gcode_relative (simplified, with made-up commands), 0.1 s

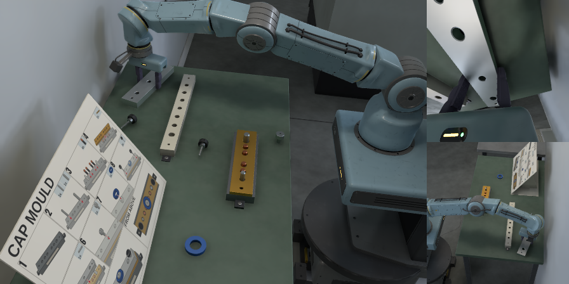R 772 -60 18, 0 0 -100, 95 -30 0, 50. Camera 470 983 724, 6 -75 -66, -99 -12 5

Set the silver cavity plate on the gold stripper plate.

G91 G1 X-0.9 Y1.2 Z5.0 A0.0 B0.0 C0.0 S39.9
